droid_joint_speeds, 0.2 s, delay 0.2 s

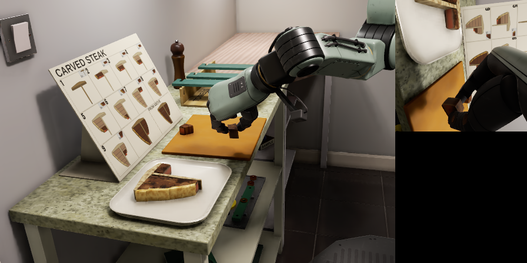R joints -65 6 100 -51 -98 18, 409 292 74, 20 -63 -75, 93 36 -5, 6, tips 19 38 148, 21 72 150, 8 53 77, -13 50 69. Torso joints 697. Camera 156 1116 437, 35 -85 -39, -93 -35 -7

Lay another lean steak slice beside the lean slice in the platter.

[0.04, -0.14, 0.26, 0.23, 0.36, -0.64, 1.00, 0.000, 0.000, 0.000, 0.000, 0.000, 0.000, 0.000, 0.005, -0.005, 0.000, 0.005, -0.002, 0.000]
